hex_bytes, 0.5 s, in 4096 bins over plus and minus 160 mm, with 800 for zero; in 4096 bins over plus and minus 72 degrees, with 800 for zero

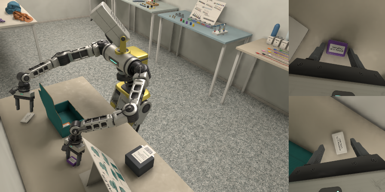R -704 942 1090, -5 94 -34, -99 0 15, 80. L -323 1015 769, -14 97 -22, -83 1 56, 70. Base. Camera 1030, 4 58 81, 100 -7 0

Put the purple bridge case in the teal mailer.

80080080080080080044C8047FF804800800800788800800800
